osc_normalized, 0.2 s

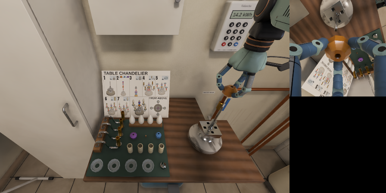R 420 -110 358, 0 1 -100, -50 87 1, 38, tips 0 -26 146, 24 14 146, -23 14 146. Base. Head 0 41. Camera 60 210 636, 75 0 -66, 0 -100 0

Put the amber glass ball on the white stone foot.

[0.001, -0.049, -0.008, 0.000, 0.000, 0.000, 0.67, 0.000, 0.000, 0.000, 0.000, 0.000, 0.000, 0.000, 0.000, 0.000, 0.000, 0.000, 0.000, 0.000, 0.000]
